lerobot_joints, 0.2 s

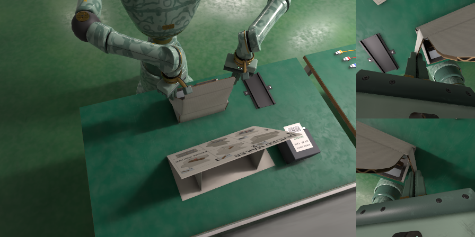R joints 93 20 -91 77 -126 102 -11, 553 -89 984, 5 3 -100, 60 -80 1, 2. L joints 94 33 -93 85 -124 100 -10, 545 172 980, 5 -1 -100, -54 -84 -1, 2. Torso joints 348. Base. Camera 989 -214 1737, -40 14 -90, 28 96 3
{"right_j1.pos": 92.7, "right_j2.pos": 20.1, "right_j3.pos": -90.7, "right_j4.pos": 77.4, "right_j5.pos": -126.2, "right_j6.pos": 102.0, "right_j7.pos": -10.9, "right_grip.pos": 2, "left_j1.pos": 93.8, "left_j2.pos": 32.7, "left_j3.pos": -93.2, "left_j4.pos": 85.4, "left_j5.pos": -124.2, "left_j6.pos": 99.8, "left_j7.pos": -10.4, "left_grip.pos": 2, "t1.pos": 347.6, "forward.pos": 0.0, "left.pos": 0.0, "turn_left.pos": 0.0}

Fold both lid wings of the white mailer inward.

{"right_j1.pos": 91.6, "right_j2.pos": 18.8, "right_j3.pos": -89.0, "right_j4.pos": 78.3, "right_j5.pos": -128.7, "right_j6.pos": 103.7, "right_j7.pos": 5.9, "right_grip.pos": 3, "left_j1.pos": 92.6, "left_j2.pos": 31.5, "left_j3.pos": -91.4, "left_j4.pos": 86.4, "left_j5.pos": -126.5, "left_j6.pos": 101.9, "left_j7.pos": 6.3, "left_grip.pos": 3, "t1.pos": 347.7, "forward.pos": 0.1, "left.pos": 0.0, "turn_left.pos": 0.0}
